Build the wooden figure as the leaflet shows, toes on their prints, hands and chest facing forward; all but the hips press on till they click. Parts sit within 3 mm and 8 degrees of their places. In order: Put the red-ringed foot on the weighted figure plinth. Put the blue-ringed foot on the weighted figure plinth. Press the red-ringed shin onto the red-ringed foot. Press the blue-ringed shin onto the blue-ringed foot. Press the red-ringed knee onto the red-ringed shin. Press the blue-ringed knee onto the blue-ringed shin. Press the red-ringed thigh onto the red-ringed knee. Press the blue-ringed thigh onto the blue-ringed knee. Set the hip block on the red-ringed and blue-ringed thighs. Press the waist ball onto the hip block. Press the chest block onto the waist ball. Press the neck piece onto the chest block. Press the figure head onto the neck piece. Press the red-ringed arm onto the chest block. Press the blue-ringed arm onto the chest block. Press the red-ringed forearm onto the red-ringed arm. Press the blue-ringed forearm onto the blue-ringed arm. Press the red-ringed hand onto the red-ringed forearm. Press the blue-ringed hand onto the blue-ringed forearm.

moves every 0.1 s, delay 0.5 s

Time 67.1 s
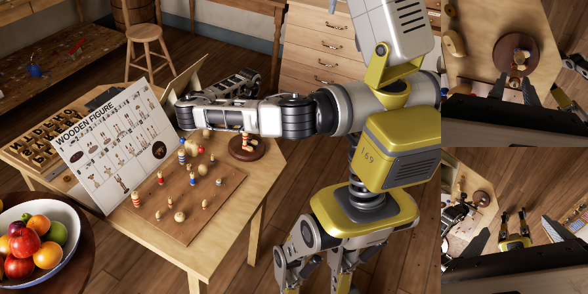C544 R598615519500600500596500527110e661575486 L524721503500600500585500447033e481657446

L491500484500507500500
L488509478500512500500
L484516472499516500500
L481520467499517500500
L480522464500518499500
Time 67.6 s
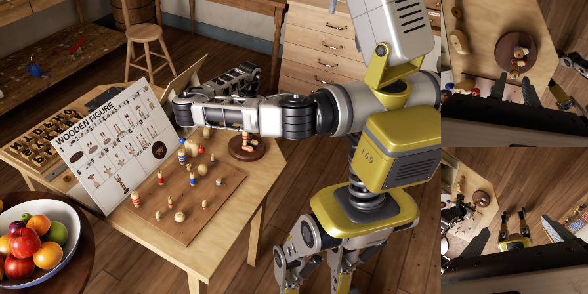C544 R598615519500600500596500527110e661575486 L523714501500600500584500445033e479653444

L479524463500518499500
L479524462500517500500
L479524462500517500500
L478524462500517500500
L479523463500517500500
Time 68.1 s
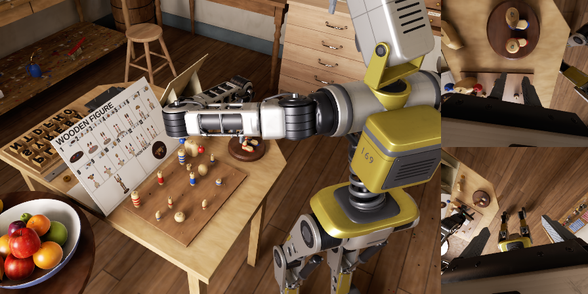C544 R598615519500600500596500527110e661575486 L514722485500600500565500424033e473651427

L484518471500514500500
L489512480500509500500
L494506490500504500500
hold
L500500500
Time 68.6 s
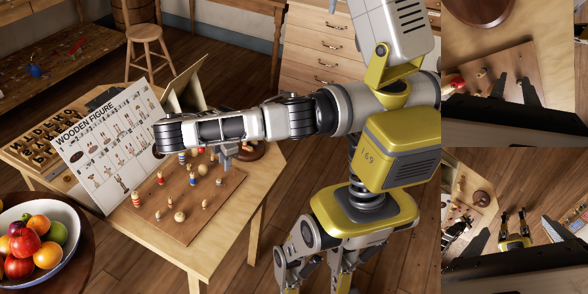C544 R598615519500600500596500527110e661575486 L502735464500600500536500407033e472646408

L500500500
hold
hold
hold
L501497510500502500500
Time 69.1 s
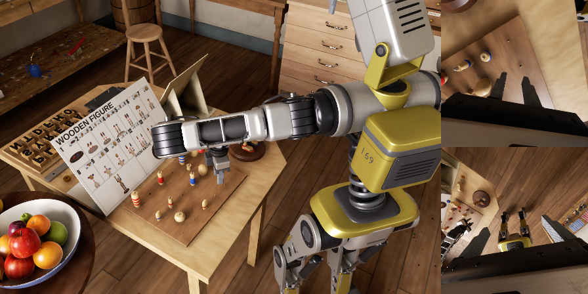C544 R598615519500600500596500527110e661575486 L499739458500600500528500404033e472644404

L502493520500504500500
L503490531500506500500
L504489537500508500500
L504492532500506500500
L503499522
